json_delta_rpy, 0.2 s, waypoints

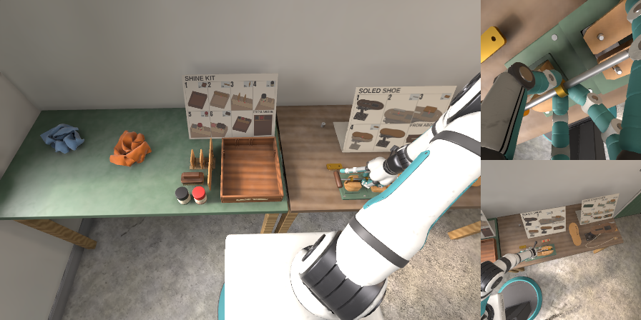R 445 -342 81, 24 4 -97, -97 -1 -24, 13, tips 0 -12 145, 89 -29 145, 9 12 146, -9 12 146, -95 -31 143. Base. Camera 12 182 917, 54 -1 -84, -3 -100 0

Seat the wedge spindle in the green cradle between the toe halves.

{"arm": {"position": {"x": 0.0, "y": 0.5, "z": -2.7}, "grip": 0.00, "thumb": {"thumb_x": 0.0, "thumb_y": 13.5, "thumb_z": -8.5}, "index": {"index_x": -0.3, "index_y": 0.2, "index_z": 0.1}, "middle": {"middle_x": -14.9, "middle_y": -10.1, "middle_z": -10.0}, "ring": {"ring_x": 16.0, "ring_y": -11.0, "ring_z": -12.0}, "little": {"little_x": -4.7, "little_y": -1.5, "little_z": -3.6}}}
